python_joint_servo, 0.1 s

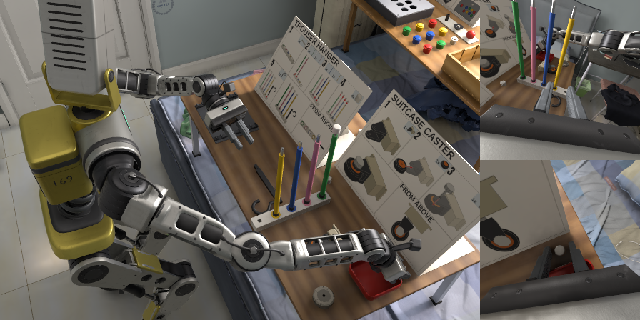R joints 61 41 -50 35 -117 45 -2, 662 -504 321, 61 -11 -79, -18 -98 0, 34. L joints 38 28 -46 117 75 -49 159, 403 -67 488, 18 -93 -32, -98 -19 0, 27. Torso joints 341. Base. Camera 30 -881 1455, 26 60 -76, 91 -40 0
right.servo_j([1.058, 0.711, -0.872, 0.610, -2.047, 0.784, -0.035])
right.gripper.move(0.034)
left.servo_j([0.668, 0.483, -0.801, 2.041, 1.302, -0.861, 2.778])
left.gripper.move(0.027)
torso.move(0.341)
base.move(0.000, 0.000, 0.000)

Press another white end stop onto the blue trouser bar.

right.servo_j([1.057, 0.709, -0.876, 0.609, -2.054, 0.779, -0.020])
right.gripper.move(0.000)
left.servo_j([0.669, 0.482, -0.801, 2.039, 1.302, -0.861, 2.778])
